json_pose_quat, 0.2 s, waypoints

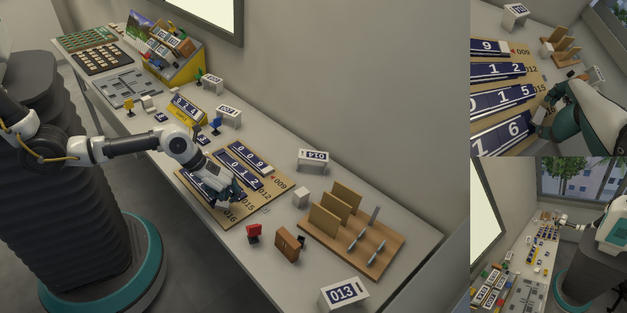R 497 -367 63, 0 -1 -100, 82 -57 1, 48, tips 15 15 125, 24 78 125, 6 78 125, -10 40 66, -21 39 60. Base. Camera 327 -931 754, 26 69 -68, 93 -37 -1
{"arm": {"position": [0.497, -0.367, 0.063], "rotation": [0.006, 0.886, 0.464, -0.003], "gripper": 0.048, "thumb": [0.015, 0.015, 0.125], "index": [0.024, 0.078, 0.125], "middle": [0.006, 0.078, 0.125], "ring": [-0.010, 0.040, 0.066], "little": [-0.021, 0.039, 0.060]}, "base": [0.000, 0.000, 0.000]}

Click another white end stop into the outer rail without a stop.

{"arm": {"position": [0.497, -0.370, 0.062], "rotation": [0.002, 0.905, 0.425, 0.000], "gripper": 0.049, "thumb": [0.015, 0.014, 0.125], "index": [0.023, 0.078, 0.125]}}
